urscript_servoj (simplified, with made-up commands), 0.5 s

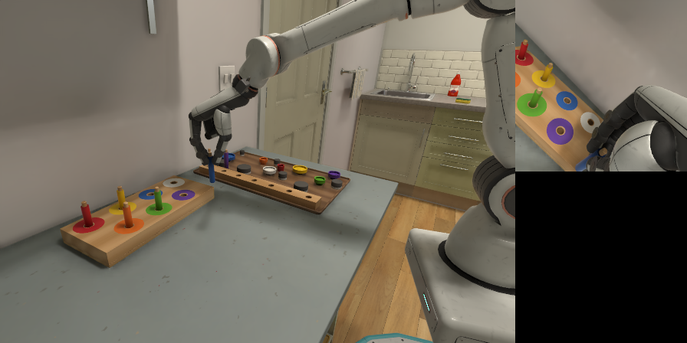R joints 9 13 100 -2 33 -19, 706 -64 982, 2 0 -100, 100 -6 2, 4, tips 22 54 177, 34 78 178, 9 80 178, -14 60 80, -31 60 73. Torso joints 441. Base. Camera 405 593 1248, 24 -89 -39, -96 -27 3
servoj([0.1509, 0.2296, 1.7457, -0.0320, 0.5840, -0.3270])
rq_move(248)
set_thumb([0.022, 0.054, 0.177])
set_index([0.034, 0.078, 0.178])
set_middle([0.009, 0.080, 0.178])
set_ring([-0.014, 0.060, 0.080])
set_little([-0.031, 0.060, 0.073])
set_torso([0.441])
set_base([0.000, 0.000, 0.0000])

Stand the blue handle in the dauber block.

servoj([0.0218, 0.4890, 1.3921, -0.2107, 0.6732, -0.1138])
rq_move(255)
set_thumb([0.023, 0.065, 0.173])
set_index([0.033, 0.073, 0.176])
set_middle([0.009, 0.074, 0.176])
set_ring([-0.015, 0.061, 0.079])
set_little([-0.030, 0.059, 0.073])
set_base([0.000, 0.000, -0.0002])
